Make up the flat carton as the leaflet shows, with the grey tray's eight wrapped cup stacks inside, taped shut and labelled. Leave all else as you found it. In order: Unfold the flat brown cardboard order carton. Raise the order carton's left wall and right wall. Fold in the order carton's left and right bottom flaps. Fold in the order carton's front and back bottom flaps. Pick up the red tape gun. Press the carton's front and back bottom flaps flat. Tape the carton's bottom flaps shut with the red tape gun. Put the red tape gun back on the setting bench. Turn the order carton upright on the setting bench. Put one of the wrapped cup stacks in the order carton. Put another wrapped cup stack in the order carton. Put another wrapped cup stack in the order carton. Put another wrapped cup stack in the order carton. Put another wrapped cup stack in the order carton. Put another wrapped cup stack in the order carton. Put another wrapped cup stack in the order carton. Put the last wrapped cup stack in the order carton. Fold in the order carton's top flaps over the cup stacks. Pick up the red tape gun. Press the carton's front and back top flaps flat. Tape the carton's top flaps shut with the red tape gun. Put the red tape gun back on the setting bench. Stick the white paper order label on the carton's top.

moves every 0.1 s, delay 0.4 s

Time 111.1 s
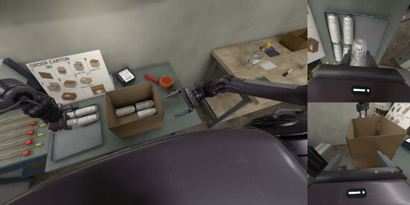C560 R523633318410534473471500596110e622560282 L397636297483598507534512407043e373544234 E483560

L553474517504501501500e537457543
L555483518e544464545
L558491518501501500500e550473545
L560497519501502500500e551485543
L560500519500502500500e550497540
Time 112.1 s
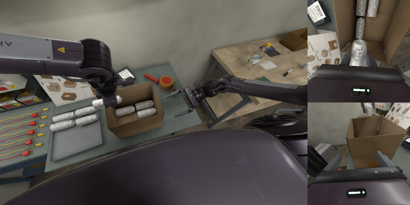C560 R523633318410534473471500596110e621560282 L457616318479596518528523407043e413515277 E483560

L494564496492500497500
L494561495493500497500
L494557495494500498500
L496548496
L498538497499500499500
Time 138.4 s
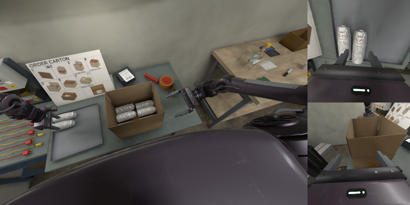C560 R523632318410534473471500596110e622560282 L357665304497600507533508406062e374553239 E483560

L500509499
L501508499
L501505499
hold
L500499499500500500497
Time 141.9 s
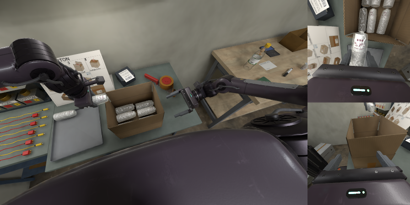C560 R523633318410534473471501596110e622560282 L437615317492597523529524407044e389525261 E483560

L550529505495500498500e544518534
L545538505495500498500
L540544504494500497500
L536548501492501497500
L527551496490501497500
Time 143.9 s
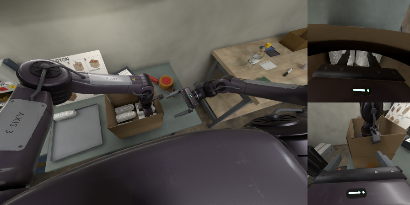C560 R523633318410534473471500596110e621560282 L490664321500600500529500404055e435555292 E483560

L497499497
hold
hold
hold
L499485499501500500508
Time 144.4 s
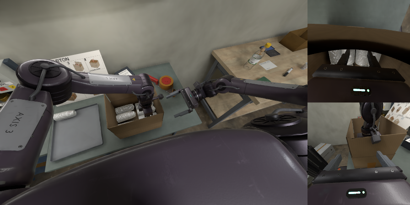C560 R523633318410534473471500596110e621560282 L490664321499600500529500404055e434554292 E483560

L495469501504500501500
L483458505511500503500
L471454507517500505500e476464493
L462454502515500504500e468462487
L456458495509500502500e462467481
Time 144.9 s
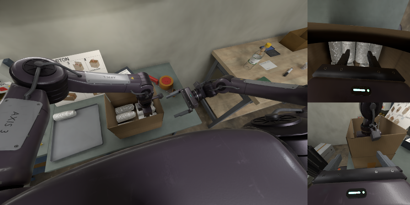C560 R523633318410534473471500596110e621560282 L489658321499600502529503404055e431550292 E483560

L453462489
L451464486
L450465485500500501500
L449467486e461480461
L448475494498499501500
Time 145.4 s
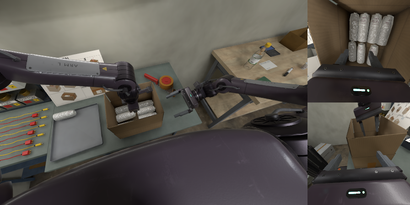C560 R523632318410534473471500596110e621560282 L468634321493597523528524407063e411531283 E483560

L446484504497499502500
L444495514497500503500
L443504518497500504500e489503487
L443513515497499503500e491507491
L443518509498499503500e489510490
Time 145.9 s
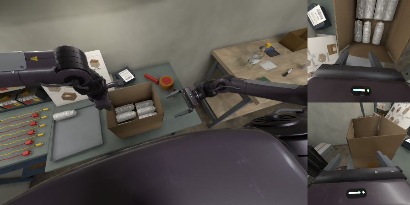C560 R523633318410534473471500596110e621560283 L440619318492597521528523407063e391523263 E483560

L444524501498500502500e486520488
L445528497498500502500e484527486
L445531495e486528487
L445531496499500501500e489525489
L445531496498500502500e492524491
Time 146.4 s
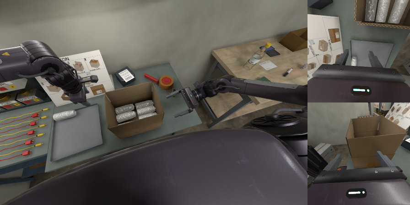C560 R523633318410534473471500596110e621560282 L409627324487598516528519406063e383529254 E483560

L445530496498500502500e496522497
L446530496e498521500
L448529496499501501500e500521503
L455525496499501502500
L467518497499500501500
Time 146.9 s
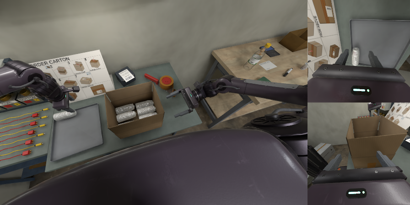C560 R523633318410534473471501596110e622560282 L379644323484598512527516405063e378543249 E483560

L482509499
L495502499500500501500
hold
hold
hold
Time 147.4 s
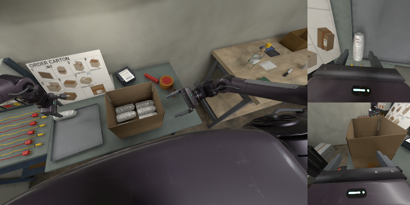C560 R524632318410534473471500596110e622559282 L357656321483598509527514405063e379550250 E483560

hold
L501500500
hold
hold
hold
L501511503501497500500
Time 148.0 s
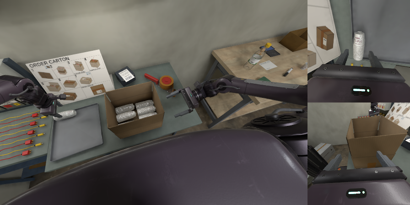C560 R523632318410534473471500596110e622559282 L357656321483598510526514405063e378550250 E483560

L500523507501495500500
L500529505501496500500
L501528503501498500497
L501524500
L500518499
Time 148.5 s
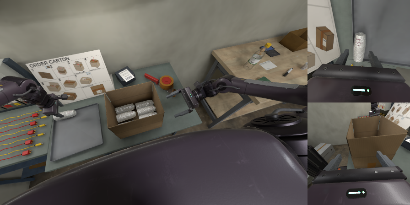C560 R523632318410534473471500596110e622560282 L357661323482598510530515406063e380554254 E483560

L500509498
L501502498
L500499499500500500497
hold
L500499499500500500497
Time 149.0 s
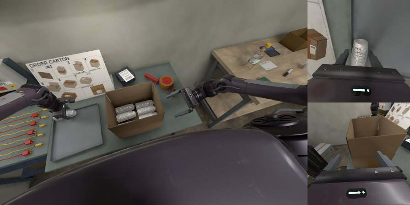C560 R523632318410534473471500596110e622559282 L357673324482598510532515406060e383561257 E483560

hold
L501499499500500500497
hold
L500499499500500500497
hold
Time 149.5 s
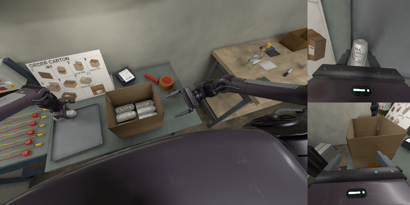C560 R523632318410534473471500596110e622559282 L357673324482598510532515406054e384561258 E483560

L500497499500500500497
L501487499
L502474499
L506463499501500500497
L512456499e492476490
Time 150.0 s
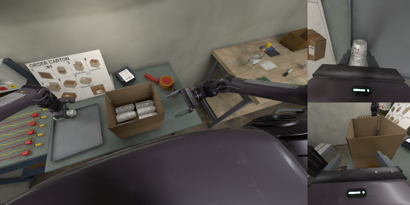C560 R523632318410534473471500596110e622559282 L357673324482598509532515406047e384561258 E483560

L527456498501500501500e493475491
L542460498501500501497
L550463498502500500500
L553462499502500500500
L553463499502501501500
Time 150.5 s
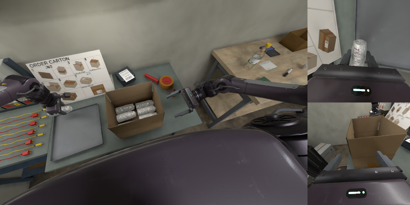C560 R524633318410534473471500596110e622560282 L364654324482598511531517407045e379549251 E483560

L553463499e506484510
L553463499501500500497e509483515
L554463499502500500500e514474519
L555467498502501500500e520465522
L555470497501501501500e526462525
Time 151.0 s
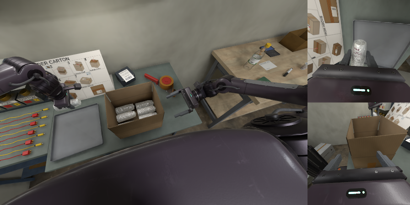C560 R523633318410534473471500596110e622560282 L392633324480597515530521407044e378541250 E483560

L558478495e531467528
L560487494500500500500e536470529
L562494494e541474530
L563498494e542486532
L563500493500501500500e540500532
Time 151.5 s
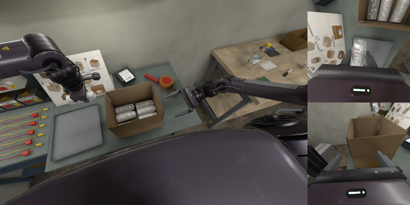C560 R523633318410534473471500596110e622560282 L423616324479596518529524407043e390524261 E483560

L560504492e540507530
L545519492498501498500e532514525
L527537491495500497500e521523521
L510552490492500497500e511532518
L501560488490500496500e506538515
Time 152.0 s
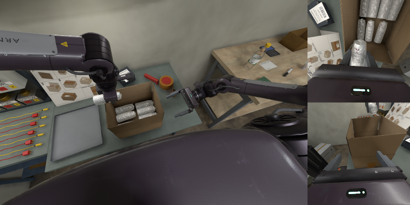C560 R523633318410534473471501596110e621560282 L457615320479596519528524407043e412518278 E483560

L496561486489500496500e502539511
L495557486489500496500e502537508
L497547490493501497500
L499536495
L500526498500500500500
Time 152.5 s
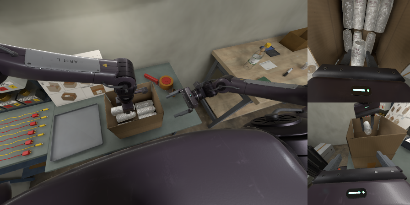C560 R523633318410534473471500596110e621560282 L464644315484599503529507405043e418535287 E483560

L499519498500500500511
L499510499500500500500
L498503499
L499500499
hold
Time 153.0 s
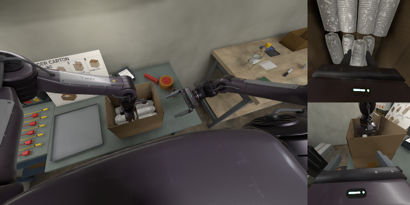C560 R523633318410534473471500596110e621560282 L463663313487599496529500404043e421548289 E483560

hold
hold
hold
hold
hold
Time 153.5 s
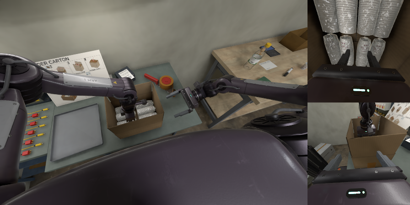C560 R523633318410534473471500596110e621560282 L463664313486599496529500404054e421549289 E483560

L498499498
hold
hold
hold
L501485500502500500508
R499499499 L501468503504500501500
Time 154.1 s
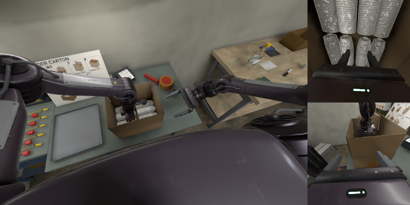C560 R523633318410534473471500596110e621560282 L463664313486599496529500404054e421549289 E483560

L497456510511500503500e496469496
L492450514517500505500e494463493
L485445509515500504500e487462487
L479443501508500503500e479463481
L475445495503500499500e470467473
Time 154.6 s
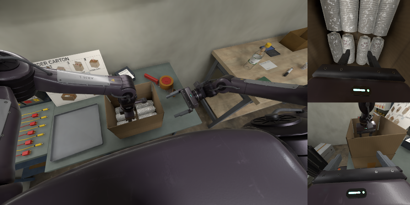C560 R523633318410534473471501596110e621560282 L463655314485599501529505404060e419540288 E483560

L472452492501500495540e463472465
L470469492500501487540e449485453
L470485492499503478534e438504440
L469495492499504473500
L470500492500503471500
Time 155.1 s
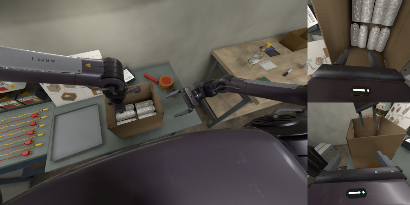C560 R523633318410534473471500596110e621560282 L453625317482597519528524407069e404521274 E483560

L471503494501503469500
L472504496502503468500
L475508501503503468500
L480513506505502468500
L485518512507501468500
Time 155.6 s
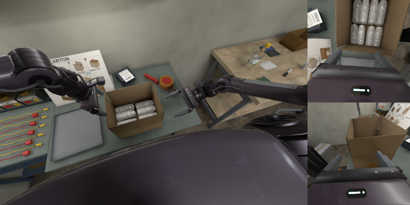C560 R523633318410534473471500596110e622560282 L438619313527594518531509405110e376532239 E483560

L489522516509501469500
L492521515508500473500
L495516511506500479500
L498509505504500487500
hold
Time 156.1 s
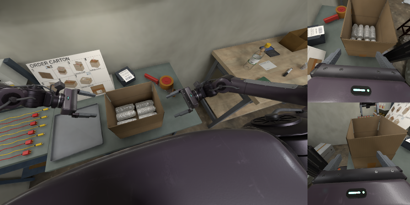C560 R523633318410534473471500596110e622560283 L426626317577559523529500404110e372549231 E483560

hold
hold
L501499500
hold
hold
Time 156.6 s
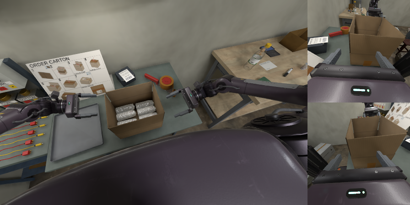C560 R523633318410534473471500596110e622560282 L424633321590534527529500404110e374558235 E483560

L501500500
R500499499
hold
L501499499
hold
